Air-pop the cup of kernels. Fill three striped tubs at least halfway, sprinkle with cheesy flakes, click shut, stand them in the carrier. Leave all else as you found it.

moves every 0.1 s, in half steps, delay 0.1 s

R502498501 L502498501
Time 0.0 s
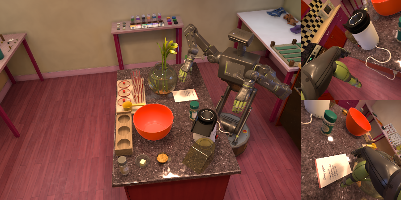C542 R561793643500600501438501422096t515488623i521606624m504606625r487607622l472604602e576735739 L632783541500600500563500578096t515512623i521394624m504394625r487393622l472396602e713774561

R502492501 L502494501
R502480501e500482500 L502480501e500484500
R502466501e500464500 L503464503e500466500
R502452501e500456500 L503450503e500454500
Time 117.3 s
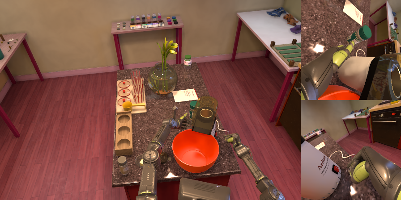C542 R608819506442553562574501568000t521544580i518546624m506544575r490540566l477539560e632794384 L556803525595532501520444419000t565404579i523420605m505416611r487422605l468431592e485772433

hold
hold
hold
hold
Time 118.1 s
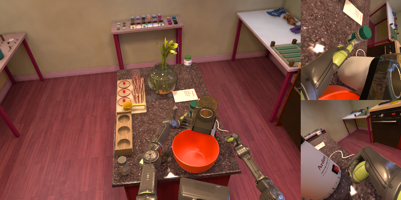C542 R608819506442553562574501568000t521544580i518546624m506544575r490540566l477539560e632794384 L556803525595532501520444419000t565404579i523420605m505416611r487422605l468431592e485772433

hold
hold
hold
hold
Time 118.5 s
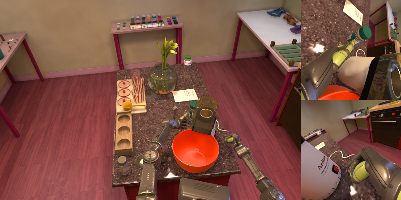C542 R608819506442553562574501568000t521544580i518546624m506544575r490540566l477539560e632794384 L556803525595532501520444419000t565404579i523420605m505416611r487422605l468431592e485772433

hold
hold
hold
hold
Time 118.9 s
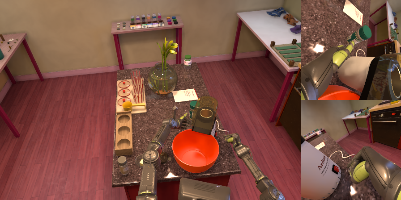C542 R608819506442553562574501568000t521544580i518546624m506544575r490540566l477539560e632794384 L556803525595532501520444419000t565404579i523420605m505416611r487422605l468431592e485772433

hold
hold
hold
hold
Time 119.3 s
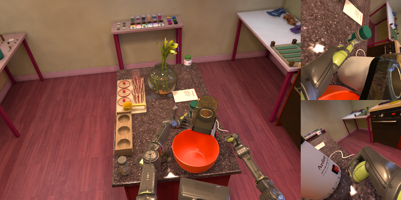C542 R608819506442553562574501568000t521544580i518546624m506544575r490540566l477539560e632794384 L556803525595532501520444419000t565404579i523420605m505416611r487422605l468431592e485772433

hold
hold
hold
hold
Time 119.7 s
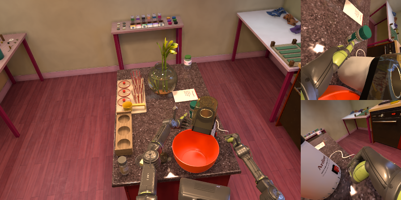C542 R608819506442553562574501568000t521544580i518546624m506544575r490540566l477539560e632794384 L556803525595532501520444419000t565404579i523420605m505416611r487422605l468431592e485772433

hold
hold
hold
hold
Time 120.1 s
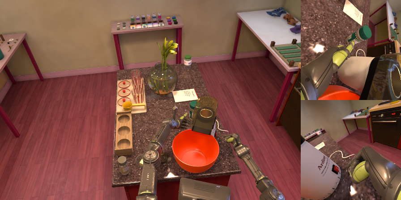C542 R608819506442553562574501568000t521544580i518546624m506544575r490540566l477539560e632794384 L556803525595532501520444419000t565404579i523420605m505416611r487422605l468431592e485772433

hold
hold
hold
hold
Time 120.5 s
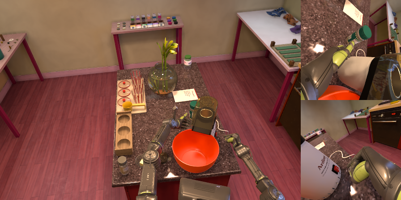C542 R608819506442553562574501568000t521544580i518546624m506544575r490540566l477539560e632794384 L556803525595532501520444419000t565404579i523420605m505416611r487422605l468431592e485772433

hold
hold
hold
hold
